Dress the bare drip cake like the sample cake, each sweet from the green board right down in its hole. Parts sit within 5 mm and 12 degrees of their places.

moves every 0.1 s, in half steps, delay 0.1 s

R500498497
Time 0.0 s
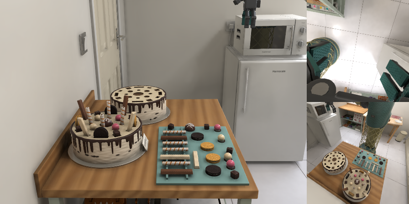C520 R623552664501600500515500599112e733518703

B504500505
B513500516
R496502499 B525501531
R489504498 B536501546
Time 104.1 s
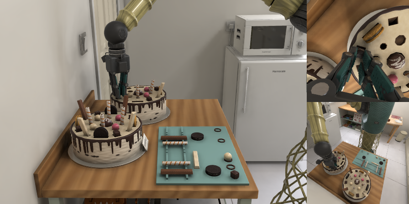C520 R467597545500600500586499551015e544469603

R501508498
hold
hold
hold
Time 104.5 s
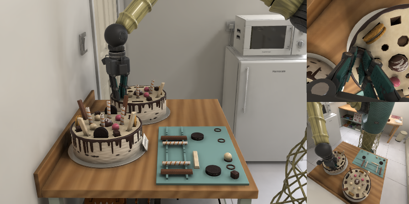C520 R467599545500600500586500551015e544470603

hold
R501498498500500500510
R501498498500500500509
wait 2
R500498500
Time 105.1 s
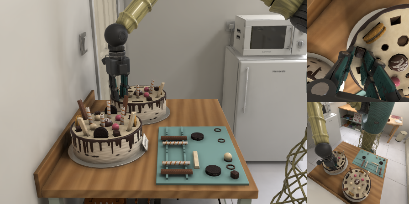C520 R467599545500600500586500551024e544470603

R500486500
R501470498
R501446498e517472504
R505428494500500500525e523462504
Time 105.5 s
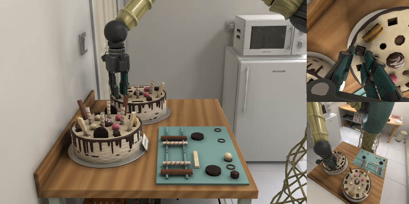C520 R467595545501600500586499551024e545469604

R522428474e525458498
R542440451e523456488
R560458430496504502500e523454483
R573472415490508505500e523456483
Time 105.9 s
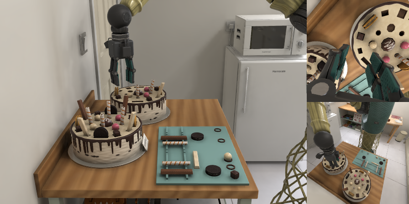C520 R472581538500600500586500551049e550460604

R578484412484516507500e526460491
R580492413475522510500e528462498
R579500415470524511500e527464497
R579502415467526508500e525462487
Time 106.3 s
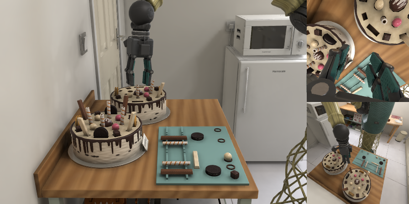C520 R489578519492599486592513538049e556450601

R577506413464528508500e523460470
R574508413464526508500e524452441
R567510425466522505500
R555510436470520504500
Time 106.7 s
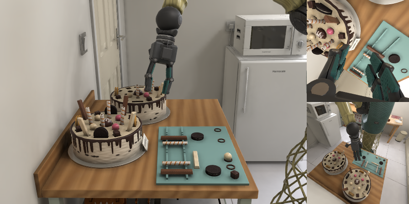C520 R505579500481592465595526515049e561440592

R551512441472518502500
R556514435469518502500e521462368
R561518429465520501500e515478363
R562524424462522501500e502502372
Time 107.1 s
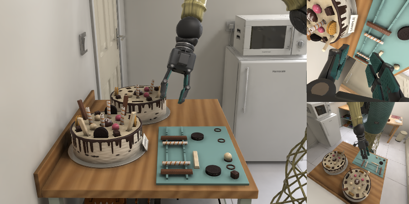C520 R517582487472581449596529494049e567430567

R566528420459522499500e482526392
R565532418454522498500e459550415
R565536418453520496500e432580447
R562544419453518496500e407610476
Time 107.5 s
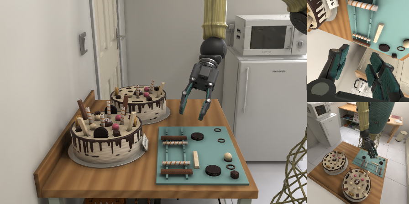C520 R532588469463563431593522470049e564434542

R556548422451516495500
R547554427454512495500
R538560435457510495500
R525556450470506495500
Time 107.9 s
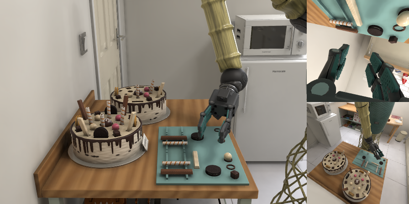C520 R543599453456539419589506455049e545460535

R511542472486502498500
R502522486
R501510496
hold
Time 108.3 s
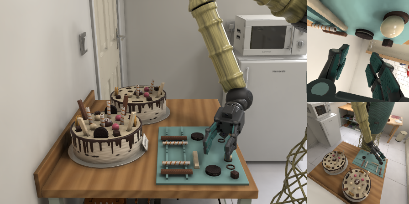C520 R545606447455531417588500452049e536479532

hold
hold
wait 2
R500500500
hold
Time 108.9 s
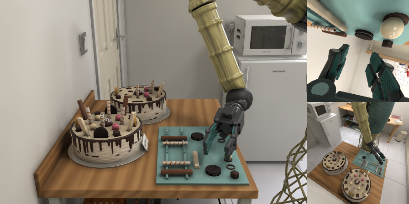C520 R545607448455531417588500452049e536479532

hold
R500502500
R495516493
R493532486
R492540482
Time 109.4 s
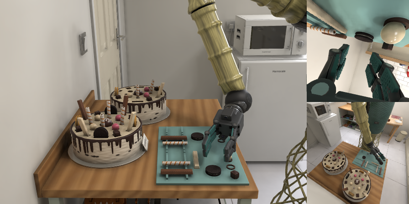C520 R544609447455531417588500452049e535480531

R490538481
R495524488
R498510496500500500491
R500504500
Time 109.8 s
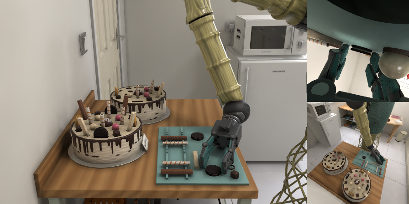C520 R543616444455531416588500452049e533488528

hold
hold
R501498498
R500486500503500500496
R497468503507500498500
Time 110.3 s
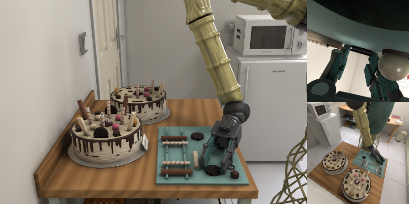C520 R543616444455532417588500452043e533488528

R490446515518500497500e524414534
R481428528528498498500e547372538
R472426545534496495500
R466432555536496494500
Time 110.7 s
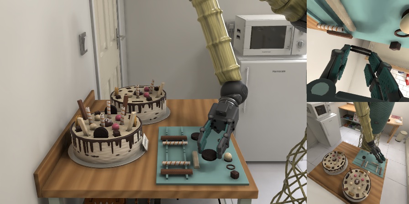C520 R539603448457544422589506454043e539471533

R457436566539496494500
R448438576543496492500
R443442585545494491500e602384522
R442446590542494491500e598402505
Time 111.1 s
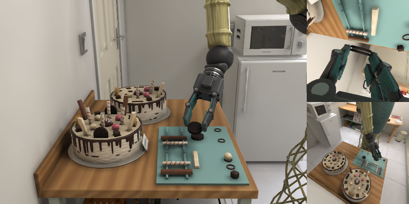C520 R530590463462567437591514460043e558441540

R439454590542494491500e580426511
R436460593545492491500e545454546
R434466596545492491500e507482593
R431472599543492490500e483506615
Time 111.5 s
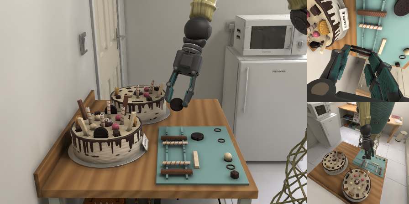C520 R517580482471586458594518471043e573425547

R430480600543492490500e474522607
R435486594541490485500e472528579
R435492592543490487500
R435502594544490485500
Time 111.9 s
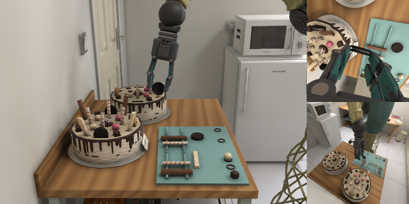C520 R503576504481597485597516484043e568429570

R435516594546488484500e460536492
R436534590544488482500e451544465
R444550578541488483500e446550446
R456568557537490484500
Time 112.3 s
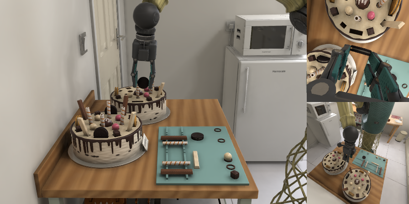C520 R490580524494599515600506496043e560437571

R473570538530492489500
R486556520
R495534506506498500500
hold
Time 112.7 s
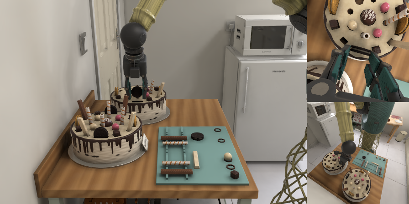C520 R484593531500595531600499501043e550447561

R500504500
hold
hold
hold
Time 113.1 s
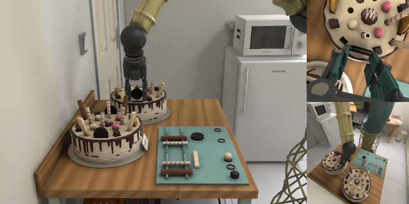C520 R484594531500595531600499502043e549449560

R503506500
R503512500
R500518500
R500518500
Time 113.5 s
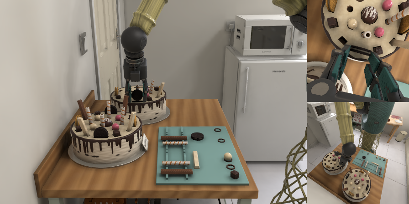C520 R485596531500595531600499501043e549449559

R500516500
R500512500
R501510498
R501506498e499502486
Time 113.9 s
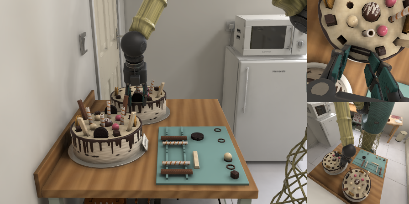C520 R484599531500595531600499501043e547452559

Re500500487
hold
hold
hold
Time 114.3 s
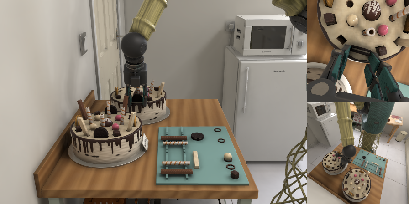C520 R485600531500595531600499501043e547452557

R500500500501500498510
R501500498501500498506
hold
hold
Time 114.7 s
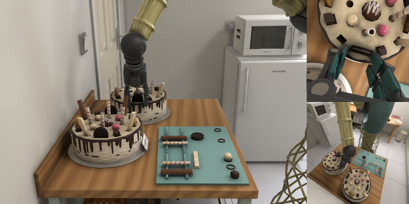C520 R485600531501595532600499501049e547452557

R500492500
R500478500
R508460494497496500500
R521440481494490498500
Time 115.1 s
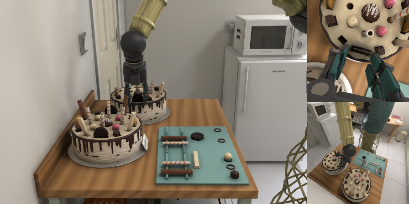C520 R485597531501595532600499502049e547451558

R541436461494482495486
R562448437492478493500e533460510
R576470420490478494500e528468498
R581484414490478494500e522476490
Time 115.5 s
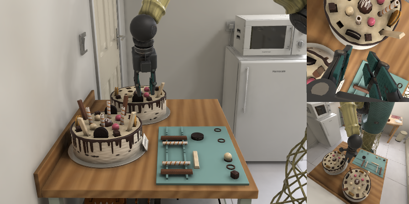C520 R495585520500597526599496516035e554442562

R581494414490478494500e514484483
R583504416490478494500e508490478
R584510414490478494500e505494473
R584516414491480495500e503498466
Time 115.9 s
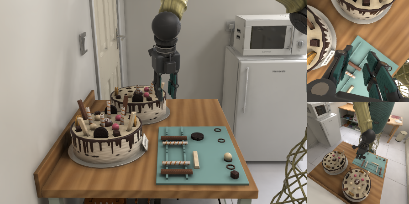C520 R513584502500598519594494532035e558438558

R581520414490480497500e501504459
R581524414490480497500e499506455
R582528417490480497500e498510451
R582532417490480497500e499512443
